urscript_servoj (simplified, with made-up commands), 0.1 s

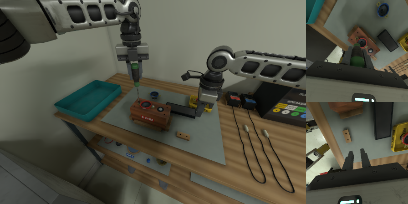R joints 98 47 -93 107 96 -91 -9, 424 -186 993, -1 0 -100, 93 -36 -1, 22. L joints 114 14 -104 64 -66 93 56, 528 77 1098, 1 -1 -100, 15 -99 1, 29. Torso joints 411. Base. Head 0 40. Camera 124 0 1294, 77 1 -64, 1 -100 0
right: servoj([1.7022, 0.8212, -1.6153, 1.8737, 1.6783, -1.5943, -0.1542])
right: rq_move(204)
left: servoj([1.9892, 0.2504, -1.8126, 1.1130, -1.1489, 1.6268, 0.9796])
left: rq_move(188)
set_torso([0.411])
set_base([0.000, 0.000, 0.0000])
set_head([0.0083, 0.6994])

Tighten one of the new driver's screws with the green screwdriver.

right: servoj([1.7028, 0.8192, -1.6152, 1.8705, 1.6792, -1.5953, -0.1554])
left: servoj([1.9468, 0.2526, -1.7569, 1.1061, -1.1949, 1.6572, 0.4648])
left: rq_move(255)
set_base([0.000, 0.000, -0.0001])
